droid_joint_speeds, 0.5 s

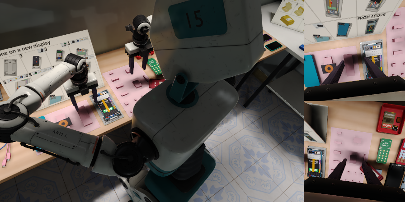R joints 113 38 -105 109 -73 85 -101, 421 -150 926, 0 0 -100, -21 -98 0, 62. L joints 110 37 -111 106 -77 77 -127, 438 153 873, 0 0 -100, -20 -98 0, 80. Torso joints 287. Base. Camera -91 364 1665, 35 -47 -81, -69 -71 12

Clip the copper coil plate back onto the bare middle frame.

[-0.01, 0.00, 0.00, 0.00, -0.01, -0.01, 0.00, 0.51, 0.07, 0.59, -0.16, 0.08, -0.11, 0.06, -0.49, 0.37, 0.004, 0.000, 0.000, 0.000]
